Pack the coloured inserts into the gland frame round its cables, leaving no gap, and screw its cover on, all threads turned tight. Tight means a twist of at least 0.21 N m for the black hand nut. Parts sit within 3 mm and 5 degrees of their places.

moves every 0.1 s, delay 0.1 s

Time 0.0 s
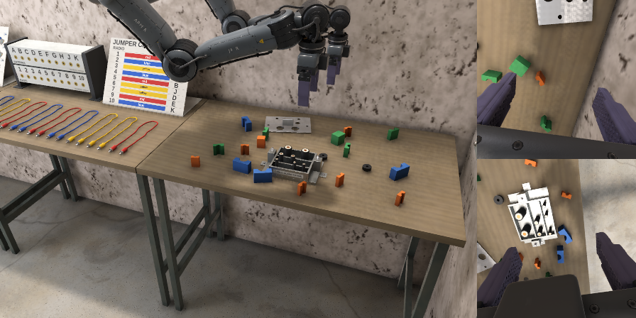C533 R543618505500600500464500407094e458592512 L581642597500600500536500593094e493597618

hold
B500500498
B499501492
B499502484
B499502476
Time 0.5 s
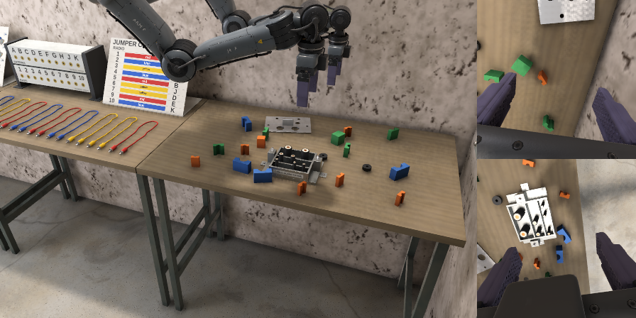C533 R542618503500600500462500407094e457592512 L581642595500600500538500593094e494597618

B498503468
B497504460
B497505453
B497505447
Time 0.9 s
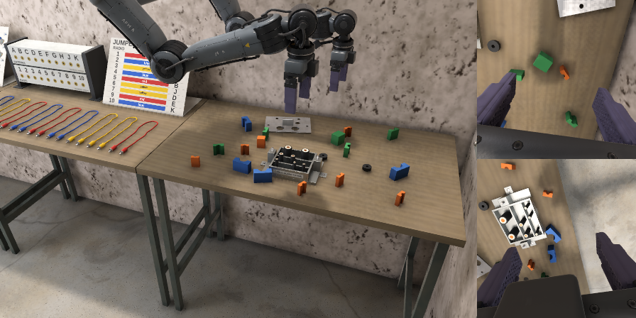C533 R533618492500600500452500412094e450592510 L582642579500600500548500588094e497597612

B496505442
B496506436
B496507431
B496507427
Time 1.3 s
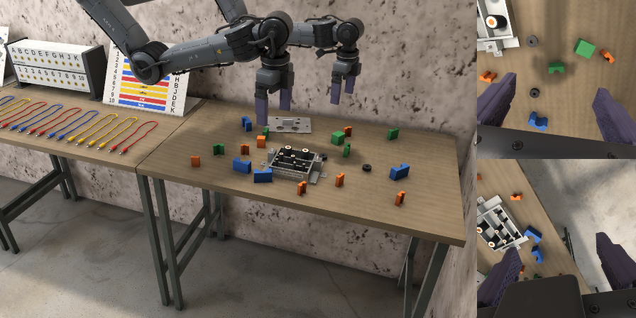C533 R515618475500600500437500423094e438592509 L579642551500600500563500577094e502597600

B495507424
B495508422
B495508421
B495508420
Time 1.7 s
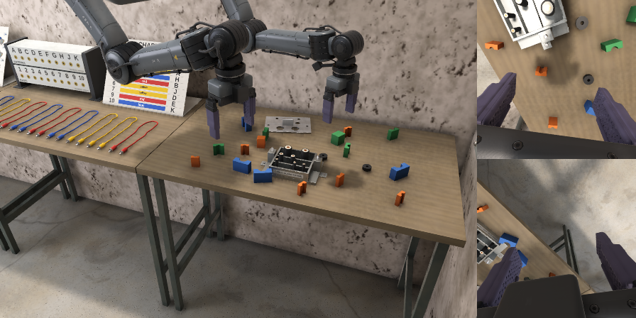C533 R488618459500600500420500440094e421592510 L569642518500600500580500560094e505597584

B495508419
B495508420
B495508422
B496508424
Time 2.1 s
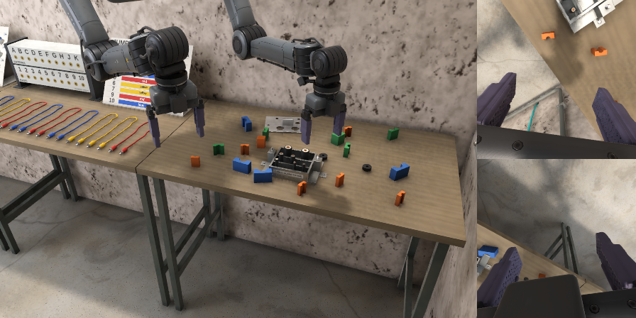C533 R457618450500600500408500461094e404592516 L549642487500600500592500539094e504597566

B496507427
B496506431
B496506436
B496506442
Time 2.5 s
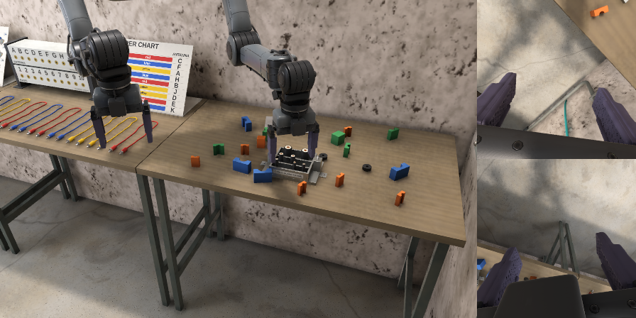C533 R427618448500600500401500483094e391592524 L526642463500600500599500517094e500597551

B496505448
B497505453
B498504460
B499503468
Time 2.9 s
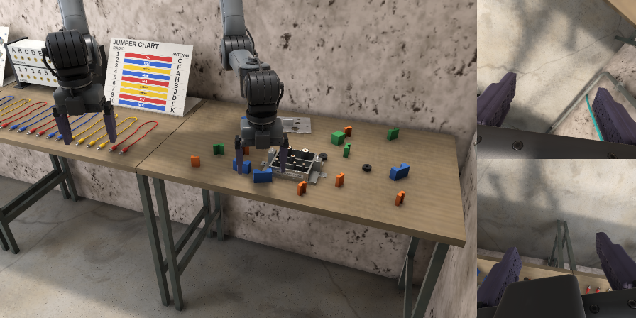C533 R407618451500600500400500499094e382592532 L507642451500600500600500501094e494597541

B500501476
B501500483
B501500491
hold
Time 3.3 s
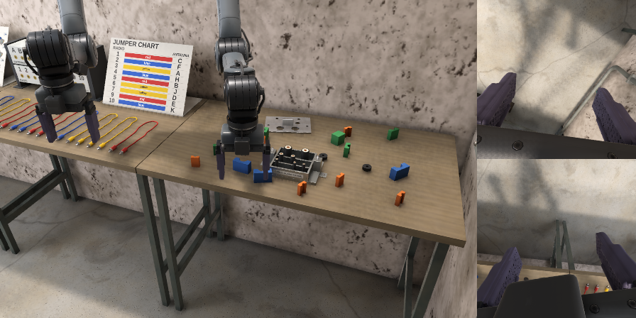C533 R398618452500600500400500505094e378592536 L497642445500600500600500495094e490597535

hold
hold
hold
hold
R500504500e500504500 L500504500e500504500
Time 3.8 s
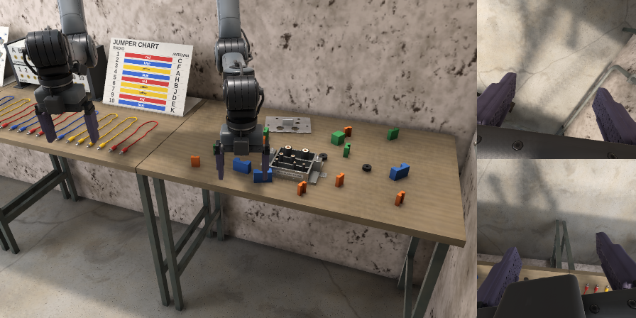C533 R398618452500600500400500505094e378592536 L497642445500600500600500495094e490597535

R500511500e500511500 L500511500e500511500
R500519501e500518500 L500519501e500518500
R500524500e500521501 L500524500e500521500
R500525500e499522501 L500525500e500521500
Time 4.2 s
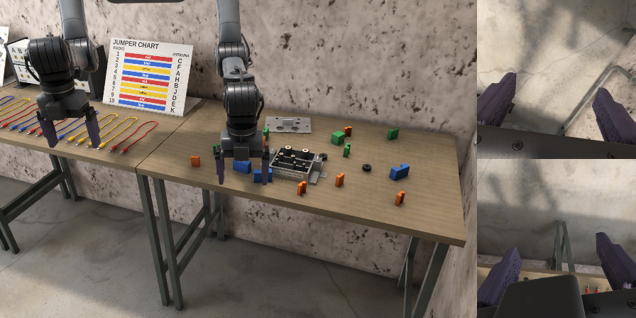C533 R398623452500600500400500505094e378597536 L497647445500600500600500495094e490602535

R500523500e499521501 L500522500e500520500
R500520500e500520500 L500520500e500520500
R500519500e500520500 L500520500e500520500
R500519500e500520500 L500519500e500520500
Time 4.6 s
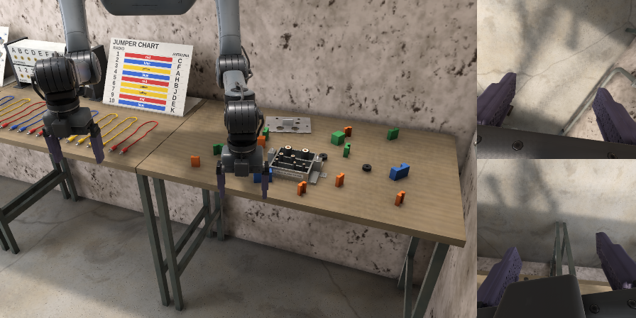C533 R398634453500600500400500505094e378606537 L497658445500600500600500495094e490611535

R500519500e500520500 L500519500e500520500
R500519500e500520500 L500519500e500520500
R500516500e501519499 L500516500e500520500
R500509500e501514498 L500509500e500515499
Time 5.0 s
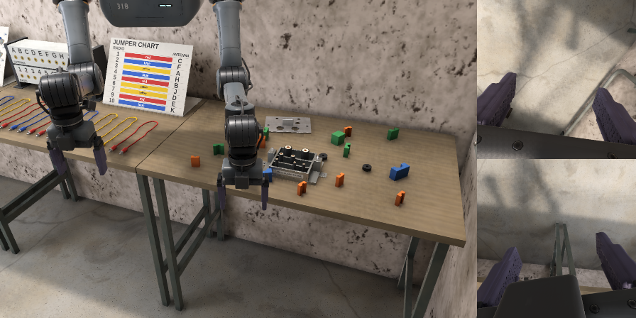C533 R398642452500600500400500505094e378615536 L497666445500600500600500495094e490620535

hold
hold
hold
hold
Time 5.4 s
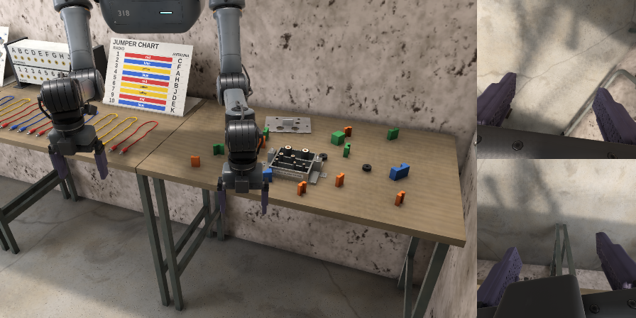C533 R398644452500600500400500505094e378618536 L497668445500600500600500495094e490624535

hold
R500498500 L500498500
R500491500e500491500 L500491500e500491500
R500483500e500482500 L500483500e501482500
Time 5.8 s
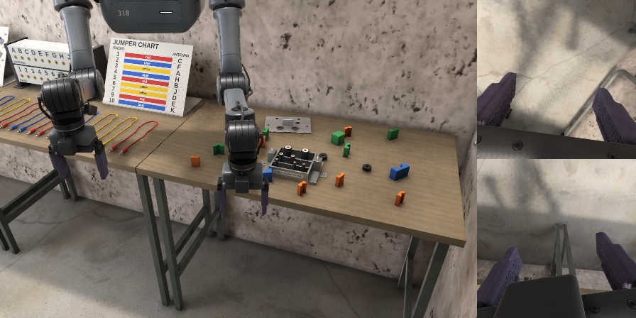C533 R398644453500600500400500505094e378618536 L497668445500600500600500495094e490624535

R500479499e500478500 L501478499e501478500
R500480500e500479500 L500480500e500479500
R500484500e500482501 L500484500e499482500
R500492500e500491501 L500492500e500490500
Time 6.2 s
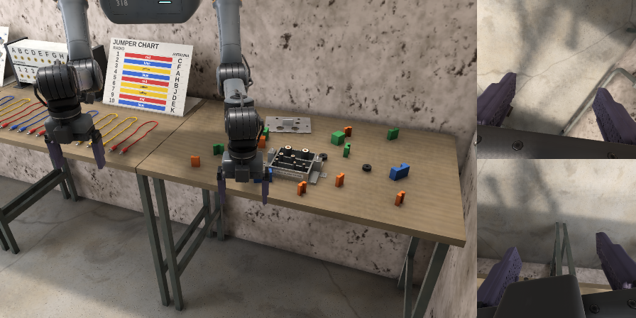C533 R398636452500600500400500505094e378610536 L497659445500600500600500495094e490615535

hold
L500501501
hold
hold
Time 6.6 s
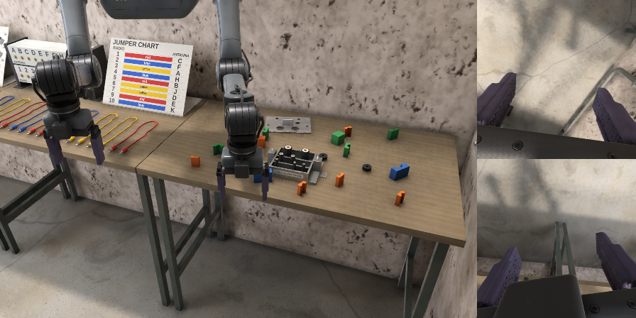C533 R398634453500600500400500505094e378607536 L497658445500600500600500495094e490613535

hold
B503499508
B509496524
B516493541
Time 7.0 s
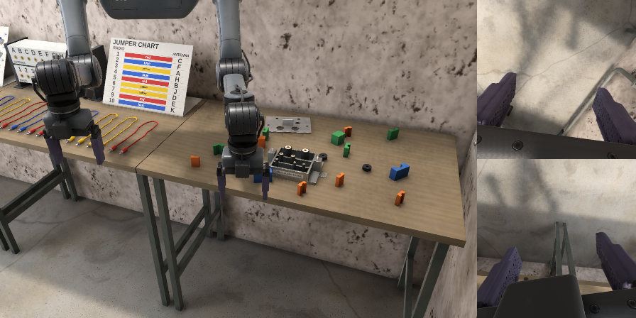C533 R399634452500600500400500505094e378607535 L498658446500600500600500495094e490613535

B521491553
B523490558
B521491555
B517493544
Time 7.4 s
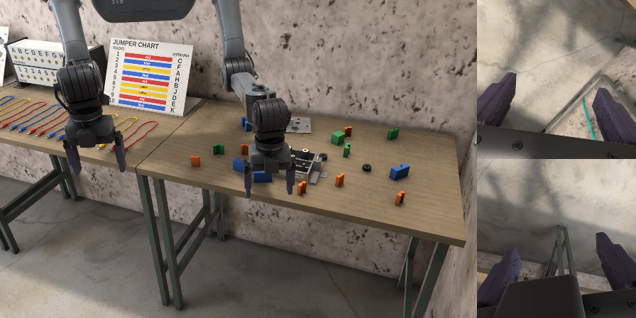C533 R416634441500600500401500489094e384607520 L516657450500600500599500510094e494613537

B511496528
hold
hold
hold
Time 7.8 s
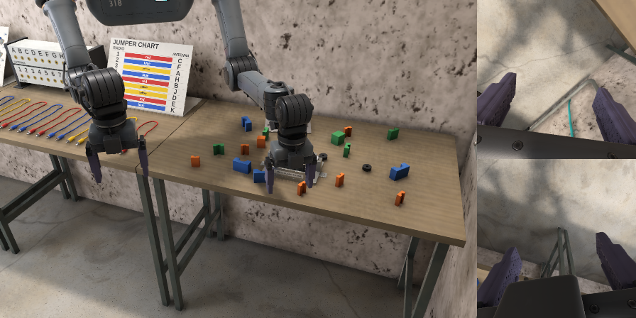C533 R429633435500600500402500480094e388607512 L527657453500600500598500520094e497613539

hold
hold
hold
L502509506500493500460
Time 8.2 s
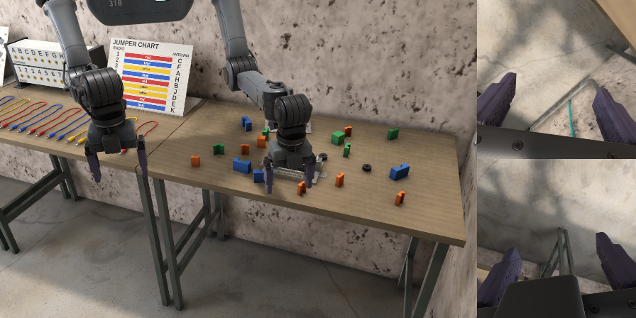C533 R428634436500600500402500481094e388607512 L526657454500600500598500519094e497613539

L504518512500486500460
L506523522500482500460
L509523528500481500500
L511522533500482500460
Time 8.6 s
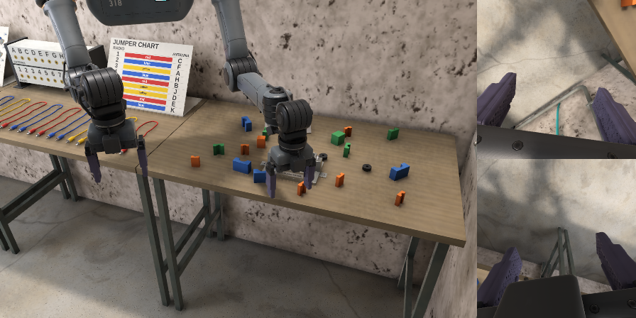C533 R428634436500600500402500481094e388607512 L528664459500600500593500537090e497615544

L512519536500484500469
L513515539500487500500
L513512541500490500500
L514509543500492500500
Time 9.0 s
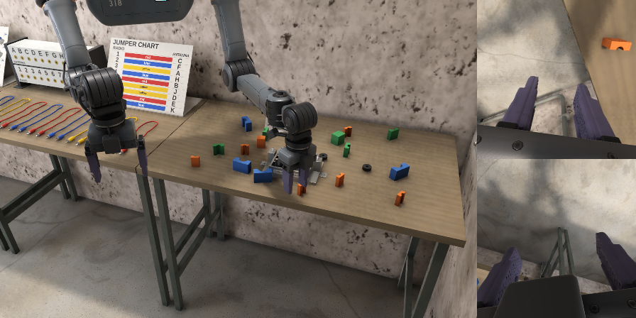C533 R428634436500600500402500481094e388607512 L534672474500600500581500558045e495620556

L514506543500494500500
L512503537
L509501528501499500500
L505500515
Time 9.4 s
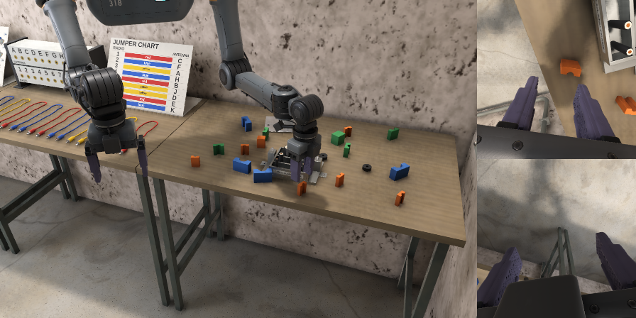C533 R428634436500600500402500481094e388607512 L541675492500600499576501566045e492624568

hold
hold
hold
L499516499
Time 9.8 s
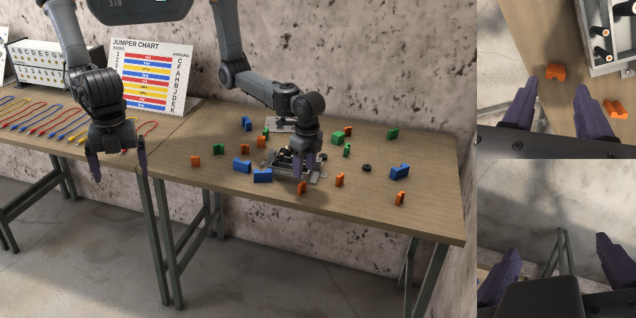C533 R428634436500600500402500481094e388607512 L543675496500600500575500566045e491624570

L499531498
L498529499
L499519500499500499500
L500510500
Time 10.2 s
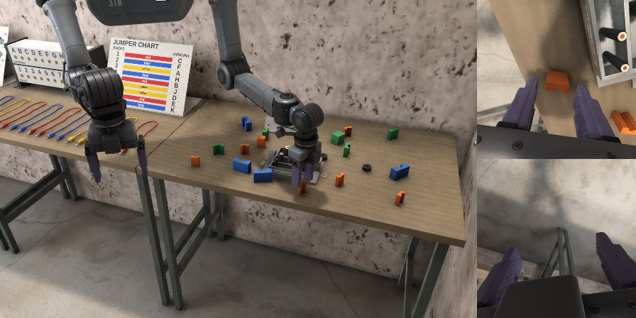C533 R428634436500600500402500481094e388607512 L542685496499600500575500566045e490624569

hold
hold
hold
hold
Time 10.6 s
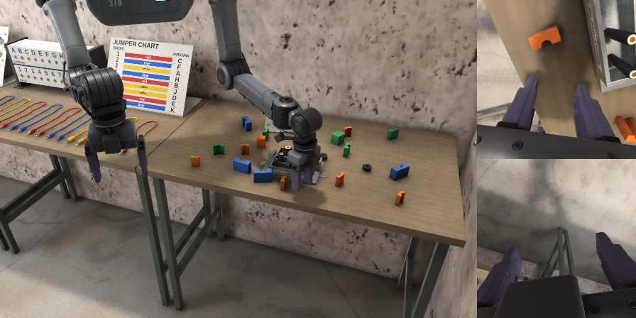C533 R428634436500600500402500481094e388607512 L542687496500600500575500566045e490624569

hold
hold
L500478500
L498461501
L487471506
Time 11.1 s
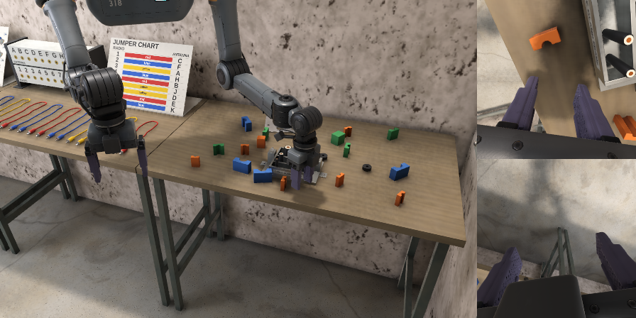C533 R428634436500600500402500481094e388607512 L542684496500600500575500566045e490624570

L472491513
L466501516501500501500
L472501513
L485499506
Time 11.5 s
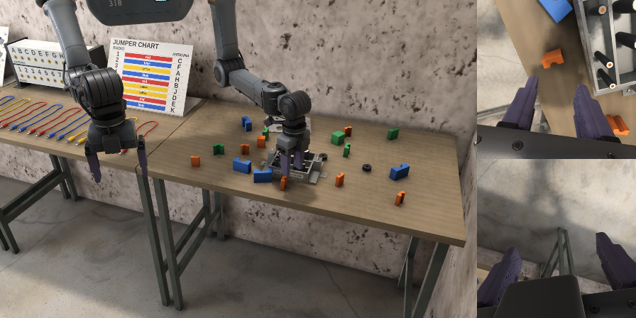C533 R428634436500600500402500481094e388607512 L532676501500600500575500566045e486625578

L495500502
hold
hold
L500505499500490500500
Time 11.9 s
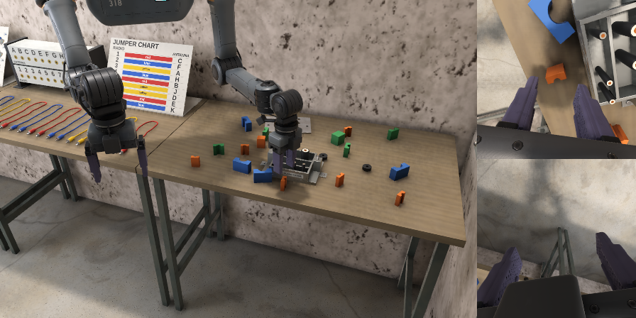C533 R428634436500600500402500481094e388607512 L529676503500600500575500566045e485625582

L500510499500480500500
L500511500500478500500
L500511500500478500500
L501512500500477500500
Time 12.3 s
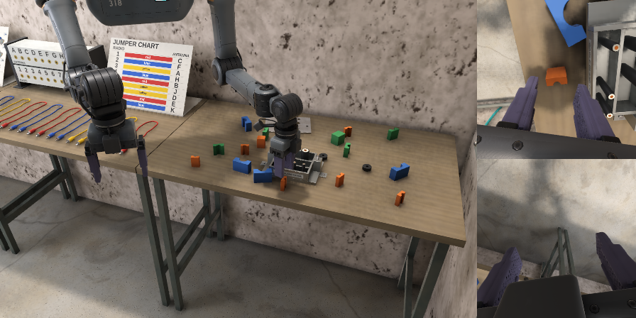C533 R428634436500600500402500481094e388607512 L529680503500600500558500582045e485625581

L500512499500479500500
L500513499500487500500
L500514500
L500509500
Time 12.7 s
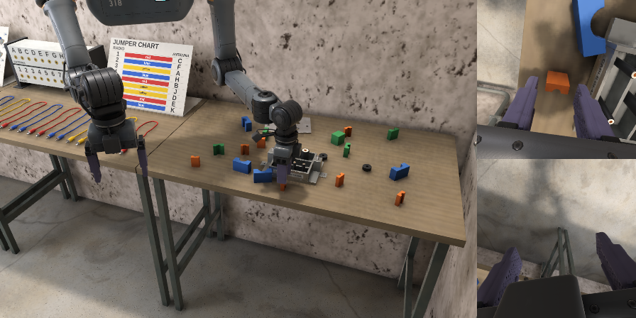C533 R428634436500600500402500481094e388607512 L529685502500600500532500595045e484625579

L500503500
hold
hold
L500500500500500500460
L500500500500500500460
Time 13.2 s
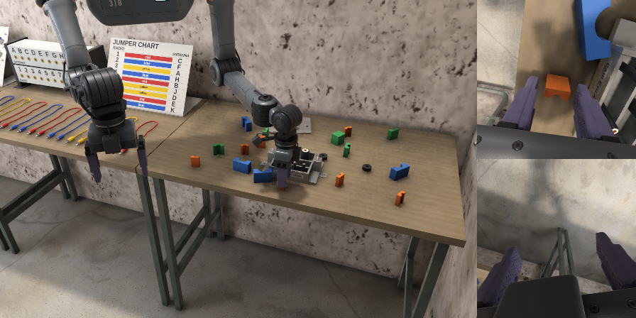C533 R428634436500600500402500481094e388607512 L529688502500600500532500595045e483625579

L500500500500500500460
L500500500500500500462
hold
hold
L500497501
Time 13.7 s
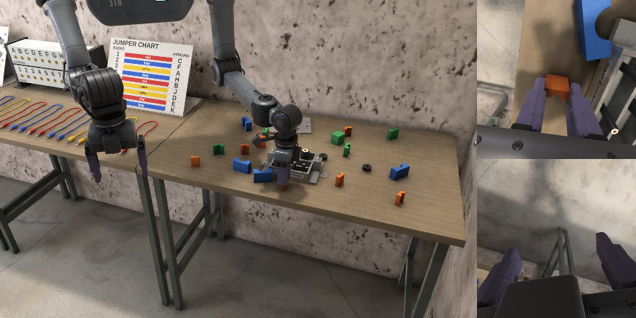C533 R428634436500600500402500481094e388607512 L529688502500600500532500595028e483625579

L499482504
L497468508500499500500
L496465512500491500500
L495470515500482500500
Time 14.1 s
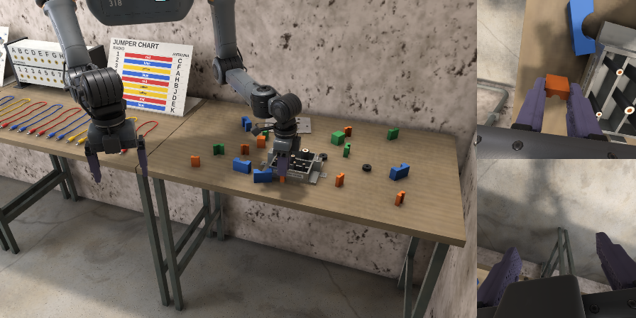C533 R428634436500600500402500481094e388607512 L528678505500600500529500596028e485625582

L495479514500475500500
L496487512500471500500
L496493510500469500500
L497498510501468501500
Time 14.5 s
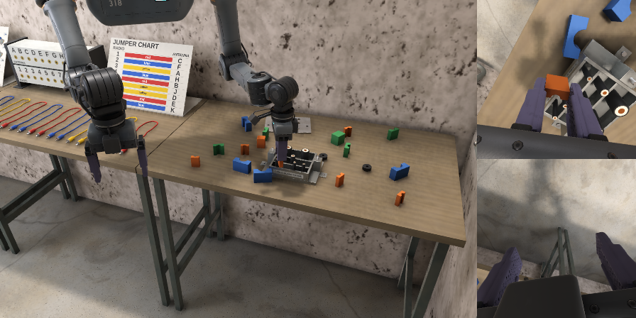C533 R428634436500600500402500481094e388607512 L526670511501600499490501599028e490624590

L497500509500468501500
L497500508500469500500
L496501509500469500500
L497500509500469500500
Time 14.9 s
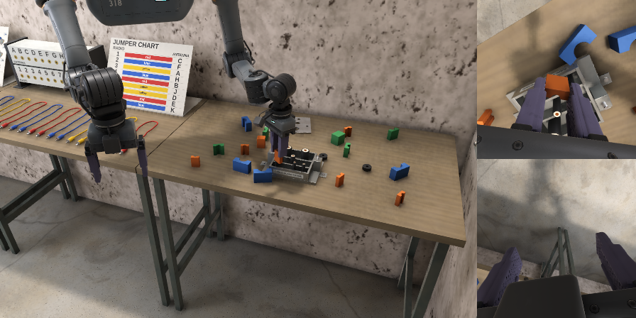C533 R428634436500600500402500481094e388607512 L525670515500600500444500583028e493623594

L497500509500469500500
L497500509501469500500
L498500507501474500500
L499500505500481500500
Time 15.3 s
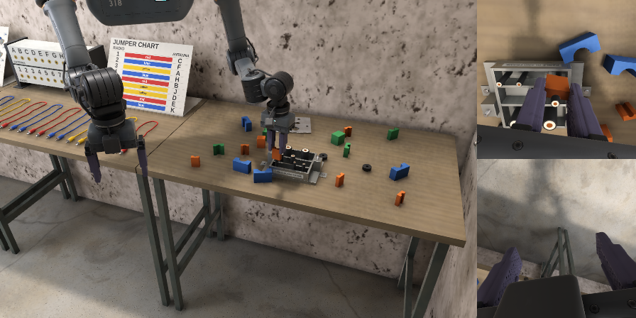C533 R428634436500600500402500481094e388607512 L524670519500600500412500548028e497622598

L499500503500490500500
hold
hold
hold
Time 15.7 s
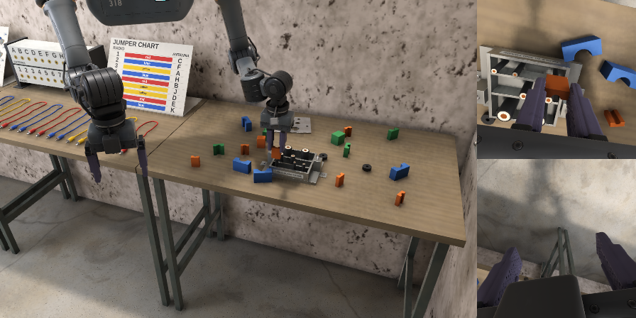C533 R428634436500600500402500481094e388607512 L524670520500600500407500536028e498622599

L500503500
L500505500
L500505500
L500505500
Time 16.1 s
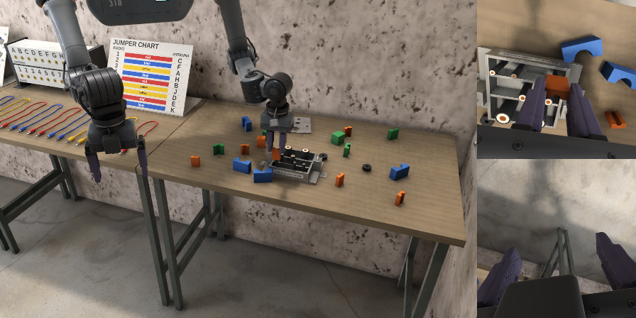C533 R428634436500600500402500481094e388607512 L524671520500600500407500536028e497622599

L500506501
L501505502
L501504503
L501504502
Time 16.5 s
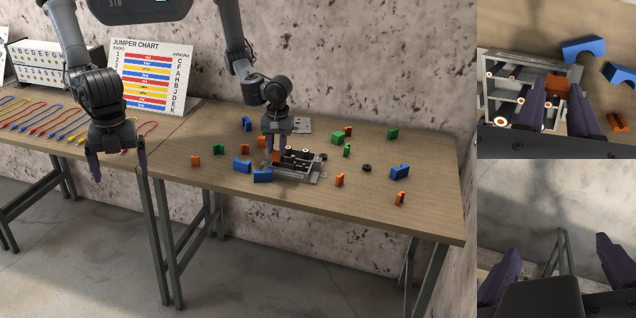C533 R428634436500600500402500481094e388607512 L524673521500600500407500536028e494622598

L500505501
L500506501
L500506501
L500506501500500500500
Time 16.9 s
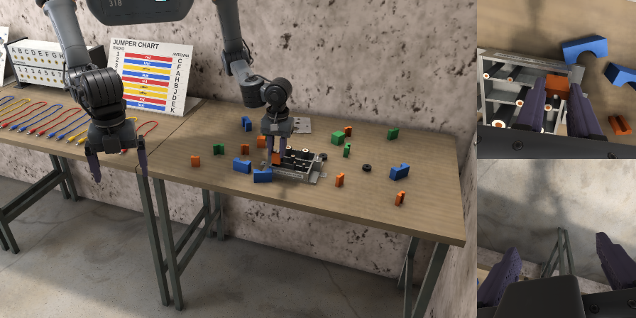C533 R428634436500600500402500481094e388607512 L524676521500600500407500536028e492623598

L500506501
L500506501
L500506501
L500506500
